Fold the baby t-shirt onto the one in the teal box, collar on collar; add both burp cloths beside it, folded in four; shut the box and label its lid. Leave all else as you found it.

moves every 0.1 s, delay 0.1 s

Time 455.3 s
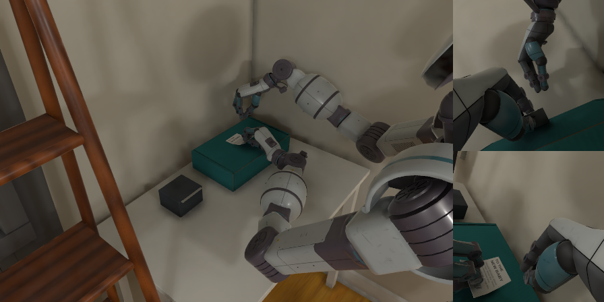C536 R514705597479598502402479507000t517549652i530563654m506564655e631697530 L520719575445548568539587470000t522448651i530433654m506432652e527710417

hold
hold
hold
L500500499
hold
hold
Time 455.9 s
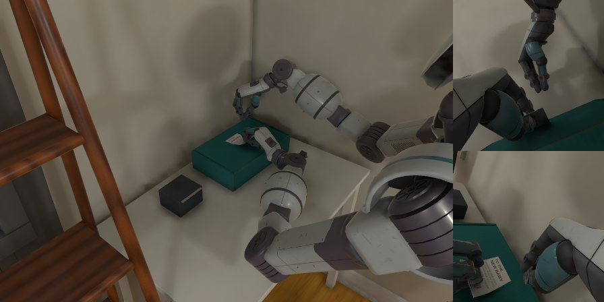C536 R514705597479598502402479507000t517549652i530563654m506564655e631697530 L520719575445548568539587470000t522448651i530433654m506432652e527710417

hold
R497504496
R494507492500499498500
R490512487500497497500
R487513485500497496500
R487516484500497496500
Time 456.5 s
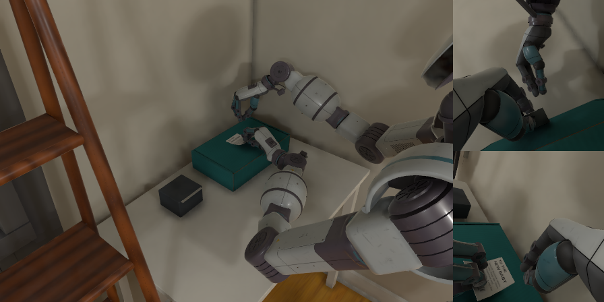C536 R512708594481598501402481505000t517549652i530563654m506564654e630697529 L520719575445548568539587470000t522448651i530433654m506432652e527710417

R488514486500496496500 Lt502491497i499507497m500506497
R491513489500496496500
R493511492500496496500
R496512495500497497500
R498511497500498498500
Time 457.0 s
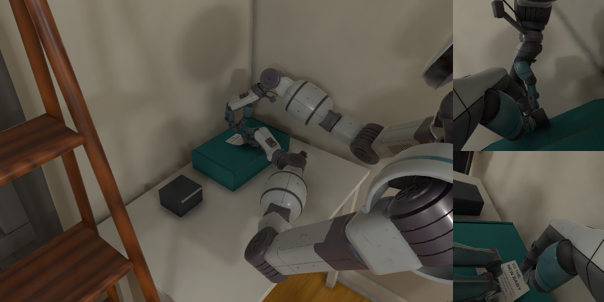C536 R506716587489599500401489499000t517549652i530563654m506564655e625697528 L520719575445548568539587470000t522449652i529433654m506432652e527710417

R499511499
R500509500
R500508500
R500508500
R500508500
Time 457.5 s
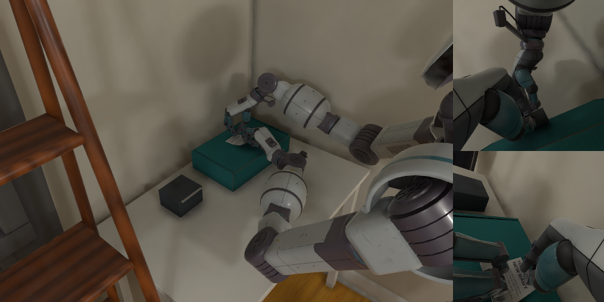C536 R506721586491600500400491497000t517549652i530563654m506564655e624697527 L520719575445548568539587470000t522449652i529433654m506432651e527710417

R500508500
R500506500
R500503500
hold
hold
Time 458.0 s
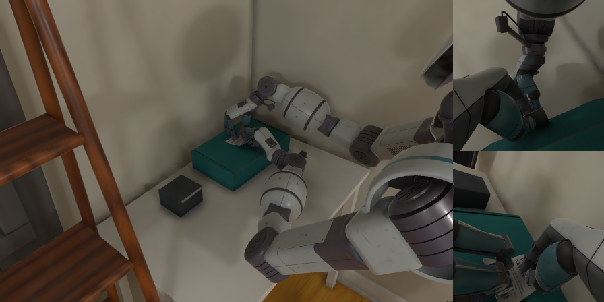C536 R506724586491600500400491497000t517549652i530563654m506564655e624698526 L520719575445548568539587470000t522449652i529433654m506432651e527710417

hold
R500500501
hold
hold
hold
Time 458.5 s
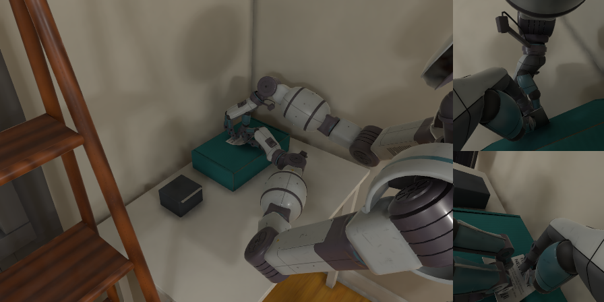C536 R506724586491600500400491497000t517549652i530563654m506564655e624698526 L520719575445548568539587470000t522449652i529433654m506433651e527710417

R501501500
R501502500
R500503500
Rt500508497i499494497m500497498
R500503500t501516494i499489495m501494497
Rt502519492i499487494m501493496
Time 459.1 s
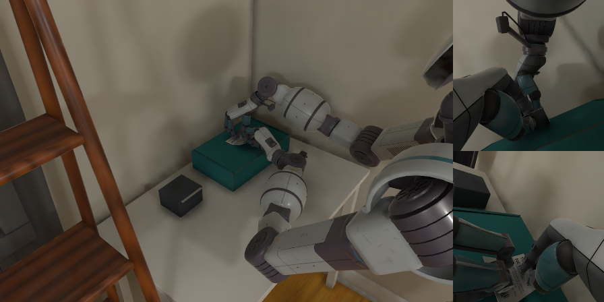C536 R506725586491600500400491497000t516551651i530560653m505563654e625698526 L520719575445548568539587470000t522449652i529433653m506432652e527710417

Rt502518493i499489495
Rt503518493
Rt504518494 Lt501491498m501505498
Lt501492498i500506498m500504498
Rt505518493 L500499500t501495498i500504498m500503498
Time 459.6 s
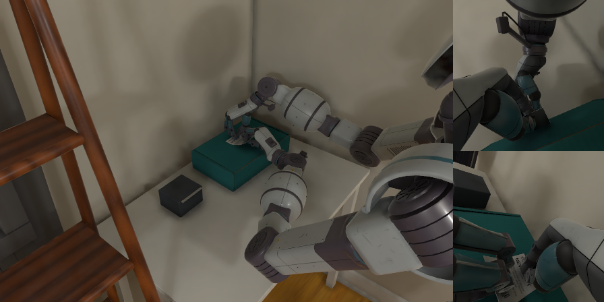C536 R506725586491600500400491497000t516552651i529560653m506564654e625698526 L520719574445548568539587470000t522449652i529433653m506432652e527710417

Rt506518493 Lt500498499i500502499m500501499
L500499500t500499500i500501500m500501500
L501499499t500500499i499500500m500501500
Rt506518493 L502499499t500500499i500501500m500501500
L503498498i500499500m500500499
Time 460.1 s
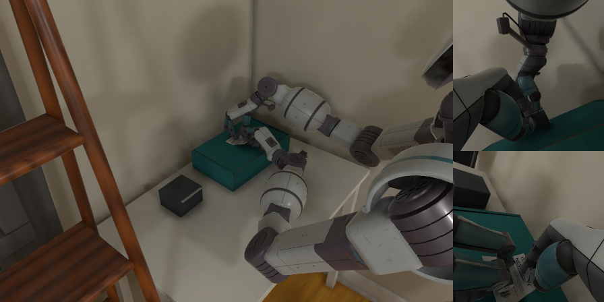C536 R506725586491600500400491497000t516553651i529560653m506564654e625698526 L520718574445548568539587470000t522451652i529432654m506432652e527710417

Rt507519493 L504497497t500499500m500498500
L507498494t501502500i500495500m500495500
L510498491i500498500m500497501
L513497488t501506500i500495501m500495501
L515496486t500503500i500498501m500497501
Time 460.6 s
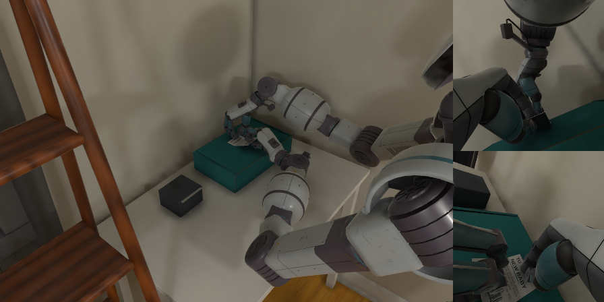C536 R506725586491600500400491497000t517553651i529561653m506564654e625698526 L523718571445548568539587470007t522455653i529429654m506428652e527711415

L516497485t500507499i500494500m500494501e499505489
L515497485t500504500i500498500m500497501
L512497486499501500500t500508500i500495500m500494501
L510498486i500496501
L508498486499500501500t500509500i500493500m500493500
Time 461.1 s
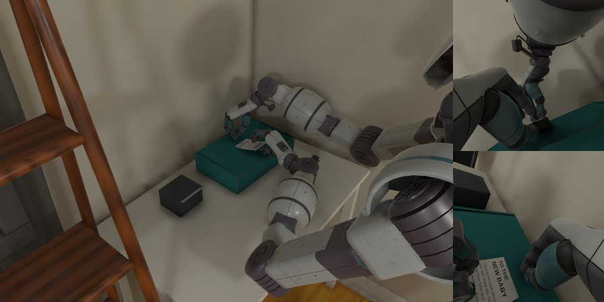C536 R506725586491600500400491497000t517553651i529561653m506564654e625698526 L530716563445549568539587469023t522465653i529423654m506420654e527714409

L508497485498500501500t500506500i500496500m500496500
L507496483498501501500t500507500i500494500m500494500
L505496482t500505500e492501485
L503496481499501500500t500507500i500494500m500494500
L502496480498501501500
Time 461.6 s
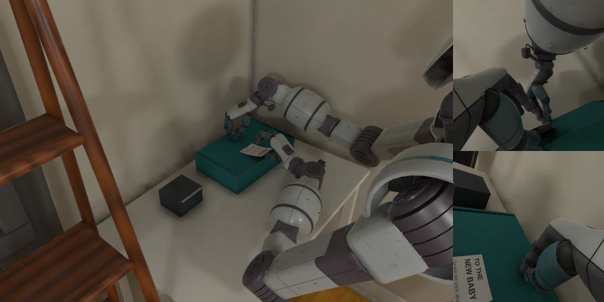C536 R506725586491600500400491497000t517553651i529561653m506564654e625698526 L533714554445549568538587467041t521475653i529414655m506412654e525716402

L502495479t500507500i500494500m500494500
L501495477498500501500m500496500
L501494476t500506500i500494500m500494500
L499494475499501501500m500497501e489499479
L498494475498501501500t500505500i500494500m500495500e487497478
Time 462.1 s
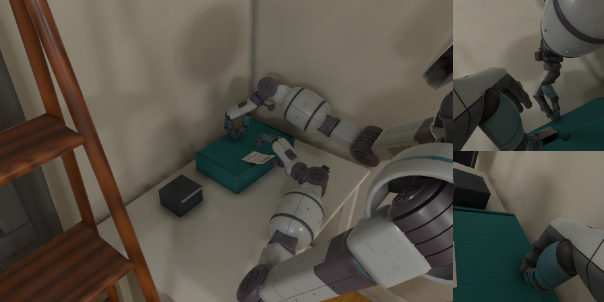C536 R506725586491600500400491497000t517553651i529561653m506564654e625698526 L534712542445551567536586464059t521484653i529406655m506404654e521717392

L497494474i500497500m500498500e488497478
L497493473499500500500t501505501i500495500m500495500
L496493472498501501500t501503501i500497500m500498500
L495493471t501505500i500495500m500495500
L494493471t500502500m500498500e488494474
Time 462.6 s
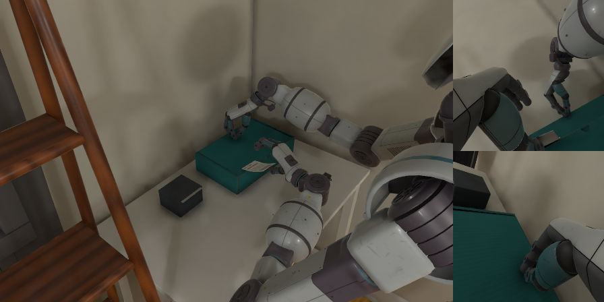C536 R506725586490600500401490497000t517553651i529561653m506564654e625698526 L531708527446552566534585461071t522490653i530399655m506398654e514716380

L495494476499500500500t500503500i500496500m500496500
L496495483
L498498492499500500500t500501500
L499499498t500499500
hold
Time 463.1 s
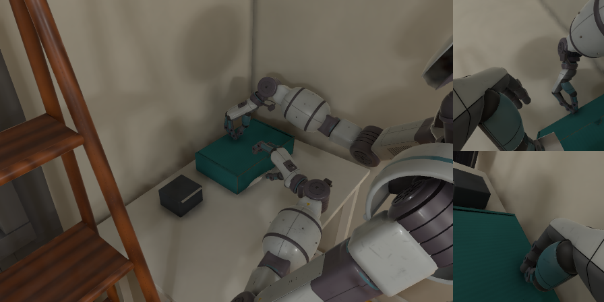C536 R506725586491600500400491497000t517553651i529561653m506564654e625698526 L529706518446553565534585459079t522493653i530395655m506394654e510714370

Lt499498500
Lt499498500
Lt499498500
Lt500498500
Lt500498500
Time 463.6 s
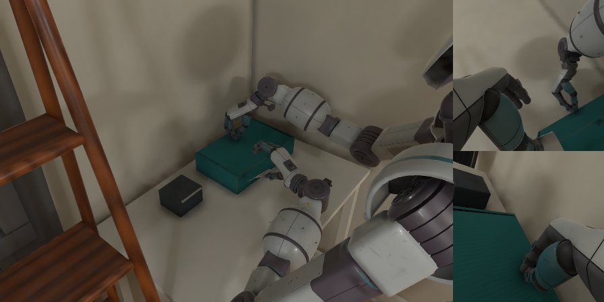C536 R506725586491600500400491497000t517553651i529561653m506564654e625698526 L529706518446553565534585459076t521491653i530395655m506394654e510714370

hold
hold
Lt500499500
Lm500501500
R500500500 L500498500t500498500i500501500
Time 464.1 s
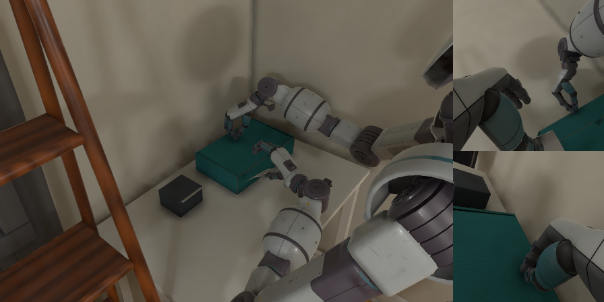C536 R506725586491600500400491497000t517553651i529561653m506564654e625698526 L529706518446553565534585459075t521490653i530395655m506394654e510714370

R500498500 L500495500t500493500i500504500m500502500
R500495500 L501491499t501489500i500507500m500503500
R500491500 L502487499t501486499i500509499m500505499
R500490500 L502486500t501491499m500503499
R500491500 L501487501500500501500t500494499m500502500e496496505
